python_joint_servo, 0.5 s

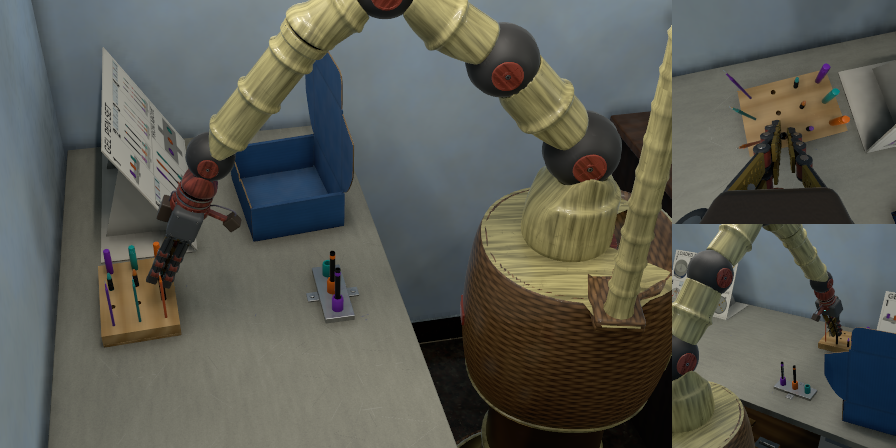R joints -4 42 2 99 1 13 -1, 763 57 91, 40 3 -92, 8 -100 0, 9. Torso joints 245. Base. Camera 367 1310 1193, 5 -79 -61, -100 -6 0
arm.servo_j([-0.074, 0.732, 0.037, 1.724, 0.023, 0.231, -0.025])
arm.gripper.move(0.009)
torso.move(0.245)
base.move(0.000, 0.000, 0.000)

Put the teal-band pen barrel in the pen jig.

arm.servo_j([-0.073, 0.677, 0.025, 1.741, 0.020, 0.281, -0.023])
arm.gripper.move(0.000)
